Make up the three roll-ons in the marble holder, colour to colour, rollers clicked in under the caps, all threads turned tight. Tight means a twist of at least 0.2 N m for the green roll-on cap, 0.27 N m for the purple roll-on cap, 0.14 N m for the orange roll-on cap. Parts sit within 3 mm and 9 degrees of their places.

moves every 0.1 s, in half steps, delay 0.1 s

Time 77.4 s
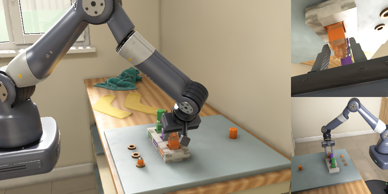C518 R518599460483578560404501472043e466492435

R464420478472490492500
R438456466466488490500
R420500456462488486500
R414536450458486484500
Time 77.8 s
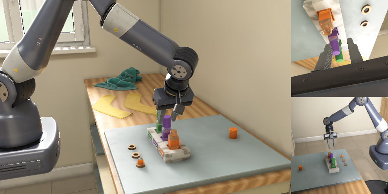C518 R509585454486591540406501466034e450477439

R420566450456486484500
R434582456458486484500
R458576472466488486500
R478560484474492488500
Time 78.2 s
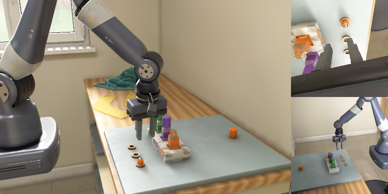C518 R494597445495599513410501457034e445473441

R492534494486496492500
hold
hold
hold
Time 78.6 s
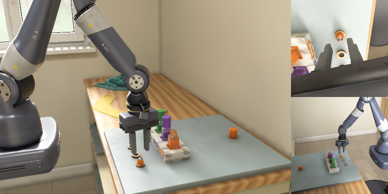C518 R492606443500600501412501453034e448475444

R498520498498500500500
R498540498
R498544498
R500534498
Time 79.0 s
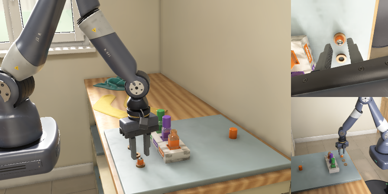C518 R491612443500600501412500453034e453478444

R500524500
R498514500500500500466
hold
hold
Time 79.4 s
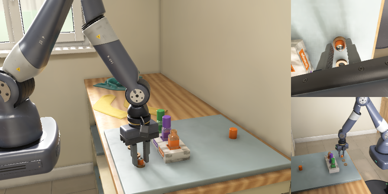C518 R491616443500600501412500453021e456481443

hold
R500494500500498500500
R504466502500494500500
R514434506500488500500
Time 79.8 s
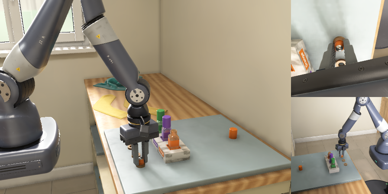C518 R491615443500600500412500452020e455480443

R536410518500482500500
R560402530500476500500
R582412542500474500500
R594430549500476500500
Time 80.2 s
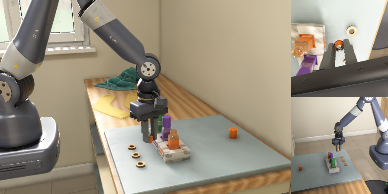C518 R504594449500600500422500438020e446474447

R588460545500480500500
R566486534502484500500
R536498518
hold
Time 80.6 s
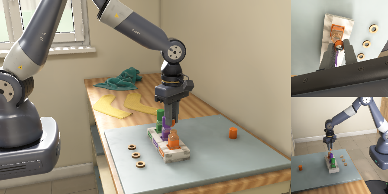C518 R519589457500600501429500429020e452478450

hold
hold
R500510498
R500518500498498500500
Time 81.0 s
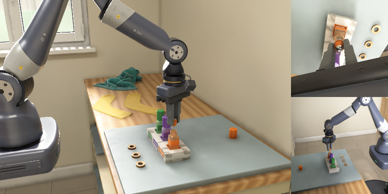C518 R519589457500600501429501429020e452478450

R500522500
R498520500
R498518498
R498516498
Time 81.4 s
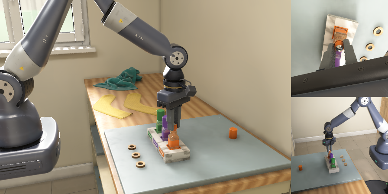C518 R519594457500600500430500429020e455480451

R498514498
R498512500
R500512500
hold
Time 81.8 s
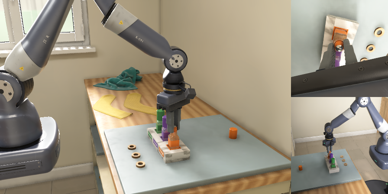C518 R519595457500600500430500429020e456481451

hold
R500506498
R498500498500502500512
R498498500
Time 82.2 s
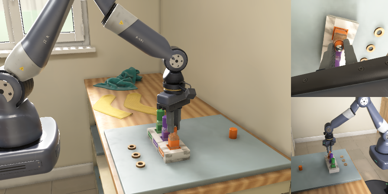C518 R519595457500600500430500429023e456481451

R500498500500500500500
hold
R498494498500500500512
R498474498
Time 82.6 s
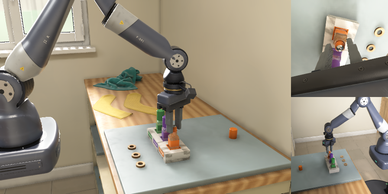C518 R519595457500600500430500429041e455481451

R502452500500498498500
R518452510498494496500
R542468524494490494500
R574492540490482490500
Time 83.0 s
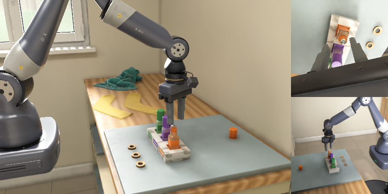C518 R522587458502600499432500427044e452478451

R596510553490476488500
R606524557490474486500
R608528559488474482500
R608532559490476482500
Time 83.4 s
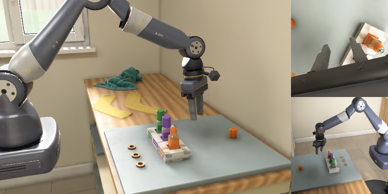C518 R543590470512599492445500416044e462488458

R606534559492474482500
R606538559492474480500
R602540557492474480500
R582538546494478484500
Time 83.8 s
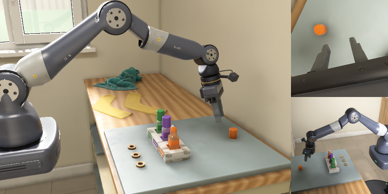C518 R566597483526596489462500407044e474506467

R560534532496484486500
R532518516
R510506504
hold
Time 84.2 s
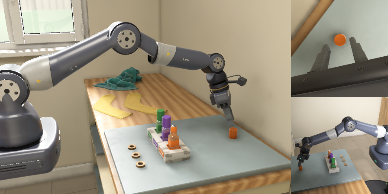C518 R577603489534593489471500404044e480521471

hold
R504512498
R508524496
R508532494
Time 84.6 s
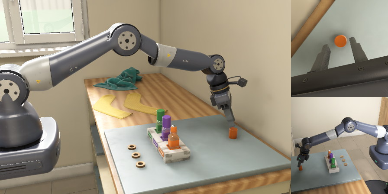C518 R578606489534593490471500404044e481524471

R506530496
R504532498
R506530498
R504522496
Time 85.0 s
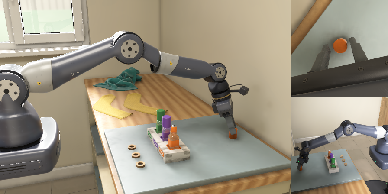C518 R579613489534593490471500404044e483530471

R502512496500498498460
R500504498500498498460
R498500498500500500460
R498498500500500500467
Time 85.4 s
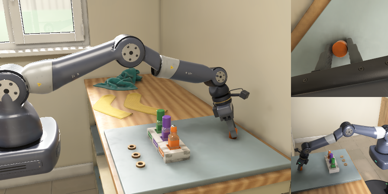C518 R580615488535593490472500404029e483531471

hold
hold
R496494498
R488476492500502500500
R474452484500504500500
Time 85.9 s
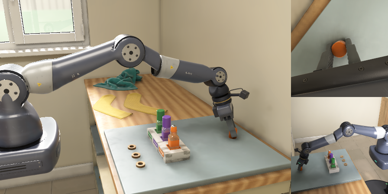C518 R579615488535593490472500404028e483528471

R448434472502506500500
R426428460502508500500
R412432453500508502500
R404440449498508502500
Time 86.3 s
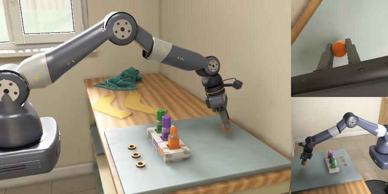C518 R567601481535593489467501406028e473504466

R402448447500508502500
R400452447500508502500
R400456445500508502500
R398460445500510502500
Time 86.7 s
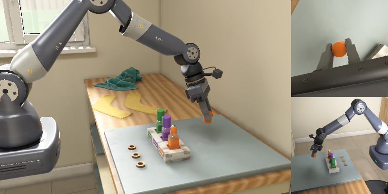C518 R546590470534593487462501407028e458484460

R394466443500510500500
R398476445498508500500
R418492456498506502500
R446508472500504502500
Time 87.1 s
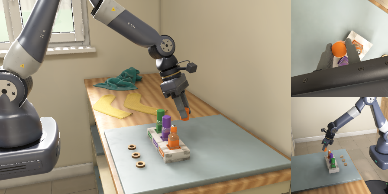C518 R525584459533593485457501410028e443472454

R472510484
R490502494
hold
hold
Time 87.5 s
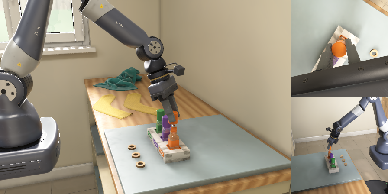C518 R520585456532593484455500411028e441471454

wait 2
R500506500500502500500
R502516500
R502524500
R500526498
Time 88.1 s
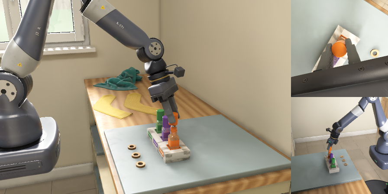C518 R520587456532593484455500411028e443473454

R498524498
R498520498
R498514500
R498510500500500500514
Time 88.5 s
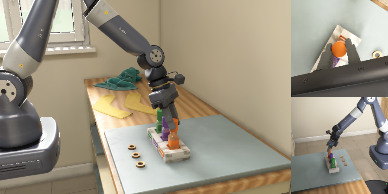C518 R520592456532593484455500411028e446474455

hold
hold
hold
R500498498500496502500
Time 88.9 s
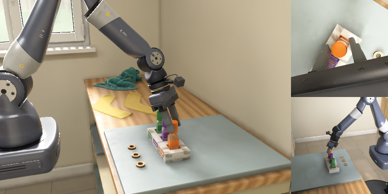C518 R520593456532593484455500411042e447475455

R498500500506482516500
R494502500512468532500
R496500502516460540500
R494498504514456544500
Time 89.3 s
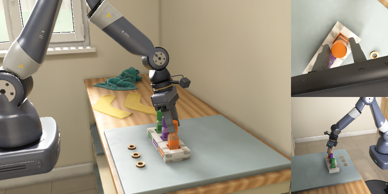C518 R519594456519598493470499405042e450477452

R496498502510466532500
R498500500504486514500
hold
R498498500500500500500
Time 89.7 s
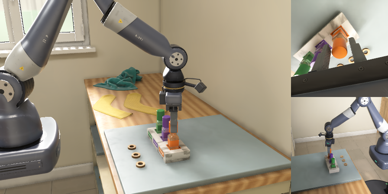C518 R519594457500600500488500401042e455480450

hold
R498498500500500500494
hold
R496500498500500500460
hold
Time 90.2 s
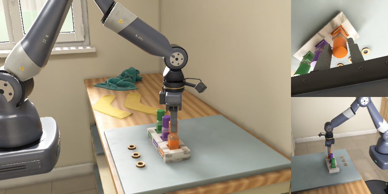C518 R519594457500600500488500401032e455480450

hold
hold
hold
hold
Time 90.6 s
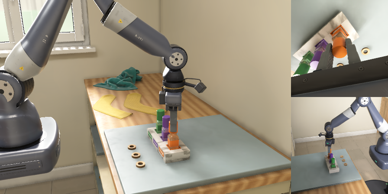C518 R519594457500600500488500401028e455480450

R498502500
R498502500500536500500
R498502498500584500500
R498502498500610500500
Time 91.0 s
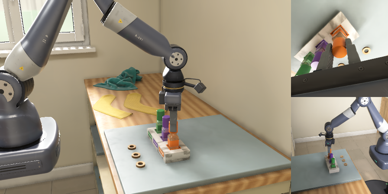C518 R519594457500600500478500402028e455480450

R498502500500618500500
R498502500500622502500
R498502500502622500500
R498502500502620500500
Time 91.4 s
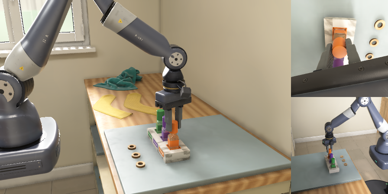C518 R519594456500600500407500463028e455480451

R498502500502620500500
R500502500502622500500
R500502500502620500500
R500502500502622500500
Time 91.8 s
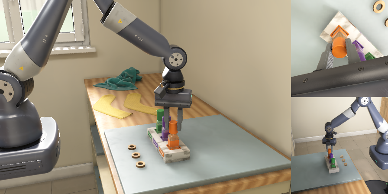C518 R519594456500600500408500538028e455480451

R500502500502620500500
R500502500502620500500
R500502500502620500500
R500502500500620500500
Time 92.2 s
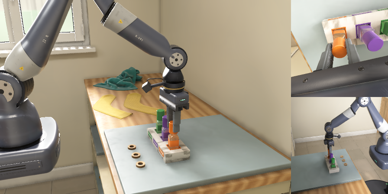C518 R519594456500600500483500599028e455480451

R500500500500622500500
R500500500500620498500
R500500500500620498500
R500500498500620498500
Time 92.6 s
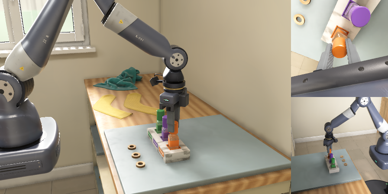C518 R519594457500600500567500574028e455480451

R500500498502618498500
R500500498500618500500
R500500498500618500500
R498502498500618498500
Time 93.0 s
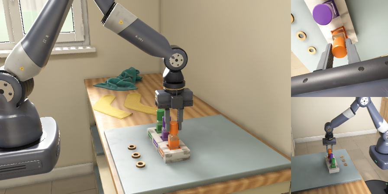C518 R519594457499600500600501495028e455480451

R498500498500620498500
R498500498500610500500
R498500498500596500500
R498500498500576500500
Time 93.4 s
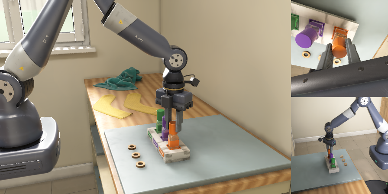C518 R519595457500600501562500422028e455480450

R498500498500556500510
R498500500500532500509
R498500500498512500500
hold
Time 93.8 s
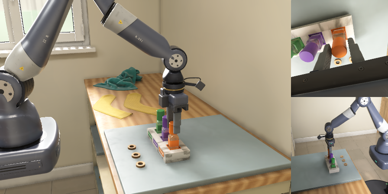C518 R519595457500600500531500405037e455480451

R500498500500498500500
R500498500500464500500
R498500498500418500500
R498500498500388500500
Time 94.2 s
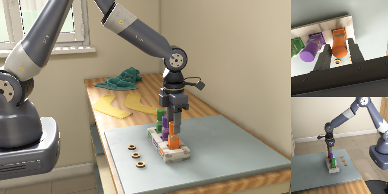C518 R519595457500600500548500412037e455480451

R498498498500380500500
R498498500500380500500
R498498500500382500500
R498500500500382500500
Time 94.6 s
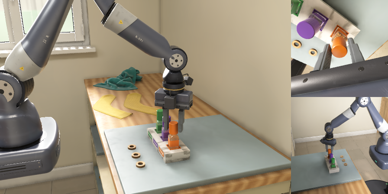C518 R519595457500600500598500482037e455480451

R500500500500382500500
R500498500500380500500
R498498498500380500500
R498498498500380498500
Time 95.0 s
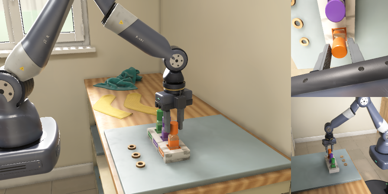C518 R519595457500600500576500565037e455480451

R498500498500380498500
R498500500500382500500
R498498500498382500500
R498498500498380500500
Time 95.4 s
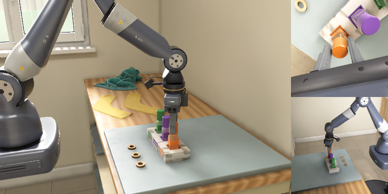C518 R519595457500600500497500600037e455480451

R498498500500382500500
R500500498500380500500
R500500498500382500500
R498498500500416500500
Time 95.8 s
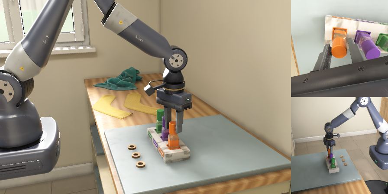C518 R519595456500600500420500560037e455480451

R498498500500464500500
hold
hold
R498498498500506498463
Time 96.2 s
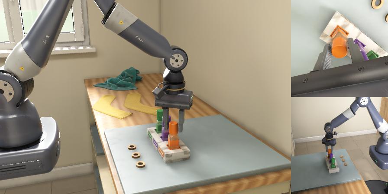C518 R519595457500600500407500536037e455480451

R498498498500516498500
R498500500500556500500
R498500500500596500500
R498500500500614500500
